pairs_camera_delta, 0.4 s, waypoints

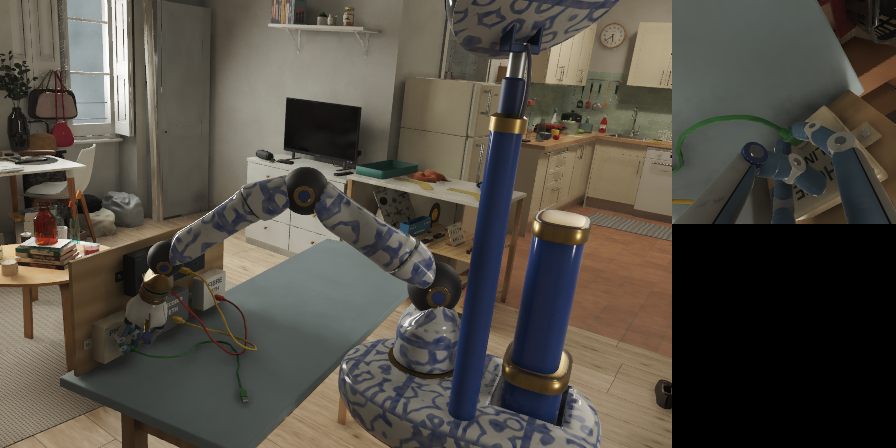R -455 277 1278, -41 82 41, -88 -47 6, 23, tips 0 28 102, 12 11 148, -12 6 148. Base. Camera 710, 8 -96 -27

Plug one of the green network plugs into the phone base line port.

position x=-6 y=-1 z=+5 rotation rx=+1.3 ry=-1.1 rz=+4.2 grip=-16 thumb thumb_x=+0 thumb_y=+0 thumb_z=+0 index index_x=-14 index_y=-1 index_z=-6 middle middle_x=+15 middle_y=+0 middle_z=-6
